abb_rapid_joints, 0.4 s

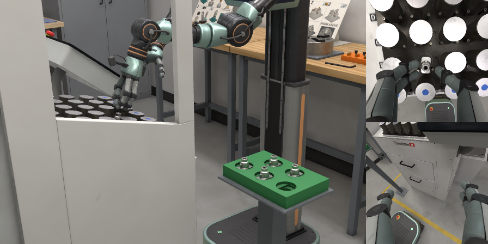R joints -48 64 112 135 -10 3, 372 -327 92, 65 50 -57, 53 -84 -12, 126, tips 0 -75 146, 12 74 147, -12 74 147. L joints 45 -11 56 -10 -75 90, 729 132 157, 43 -1 -90, -11 -99 -4, 31, tips 0 24 146, 12 -23 147, -12 -24 147. Torso joints 893. Base. Camera 1365 1428 620, -52 -78 -35, -83 56 -3
T_ROB_R: MoveAbsJ [-48.1,63.6,112.4,135.2,-10.2,2.8], vmax, fine, tool0;
T_ROB_R: g_MoveTo 126.1;
T_ROB_R: Set_thumb [0.0,-74.9,145.6];
T_ROB_R: Set_index [11.5,73.7,146.7];
T_ROB_R: Set_middle [-11.5,73.7,146.7];
T_ROB_L: MoveAbsJ [44.7,-11.2,55.5,-10.2,-75.0,90.0], vmax, fine, tool0;
T_ROB_L: g_MoveTo 30.7;
T_ROB_L: Set_thumb [0.0,24.3,145.8];
T_ROB_L: Set_index [11.5,-23.5,146.8];
T_ROB_L: Set_middle [-11.5,-23.5,147.1];
Set_torso [893.0];
Set_base [0.0,0.0,0.0];

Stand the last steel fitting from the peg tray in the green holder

T_ROB_R: MoveAbsJ [-48.2,63.6,112.4,135.5,-10.2,2.5], vmax, fine, tool0;
T_ROB_L: MoveAbsJ [46.3,-10.4,46.7,-9.7,-67.7,91.1], vmax, fine, tool0;
T_ROB_L: g_MoveTo 13.1;
T_ROB_L: Set_thumb [0.0,14.4,142.9];
T_ROB_L: Set_index [11.5,-15.7,144.9];
T_ROB_L: Set_middle [-11.5,-15.5,145.1];
Set_base [0.0,-0.1,0.0];
